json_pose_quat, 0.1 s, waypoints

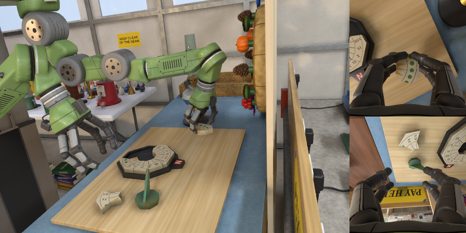R 501 -20 166, 39 16 -91, -28 96 5, 67, tips 18 -42 147, 18 41 146, -18 42 146, -18 -42 146. L 534 395 86, -34 11 -94, 29 96 1, 5, tips 18 13 141, 18 -8 140, -18 -32 146, -18 33 146. Base. Camera 999 -379 446, -55 76 -34, 83 55 -12
{"right": {"position": [0.501, -0.020, 0.166], "rotation": [0.207, -0.131, 0.968, 0.054], "gripper": 0.067, "thumb": [0.018, -0.042, 0.147], "index": [0.018, 0.041, 0.146], "middle": [-0.018, 0.042, 0.146], "ring": [-0.018, -0.042, 0.146]}, "left": {"position": [0.534, 0.395, 0.086], "rotation": [0.178, -0.142, -0.973, -0.031], "gripper": 0.005, "thumb": [0.018, 0.013, 0.141], "index": [0.018, -0.008, 0.140], "middle": [-0.018, -0.032, 0.146], "ring": [-0.018, 0.033, 0.146]}, "base": [0.000, 0.000, 0.000]}

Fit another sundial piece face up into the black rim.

{"right": {"index": [0.018, 0.042, 0.146], "middle": [-0.018, 0.043, 0.146], "ring": [-0.018, -0.043, 0.146]}, "left": {"position": [0.516, 0.367, 0.086], "rotation": [0.183, -0.006, -0.983, -0.001], "middle": [-0.018, -0.006, 0.139], "ring": [-0.018, 0.006, 0.139]}}
